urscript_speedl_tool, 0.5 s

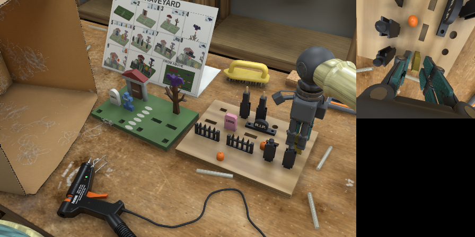R 298 710 718, 0 100 0, 51 0 86, 29. Base. Camera 782, -3 66 75, 100 4 0

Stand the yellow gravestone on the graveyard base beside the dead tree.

speedl(in_tool([0.000, 0.000, 0.007, 0.00, 0.00, 0.00]), a=5)
rq_move(239)
set_base([0.000, 0.000, 0.000])
